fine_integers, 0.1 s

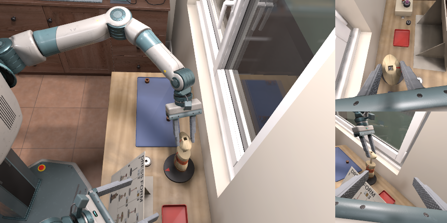R 630 -191 400, 71 55 -43, 67 -72 17, 128. L 766 97 273, 18 -46 -87, -93 -37 0, 52. Base. Camera 666 -423 1189, 2 58 -81, 99 9 8
62983,-19119,39981,-22422,-10191,-15175,12800,76572,9682,27262,23084,-15623,6055,5231,0,0,0

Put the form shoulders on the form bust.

62922,-19115,40026,-22406,-10195,-15189,12800,77372,9424,26154,23124,-15625,6157,4277,-12,6,-1
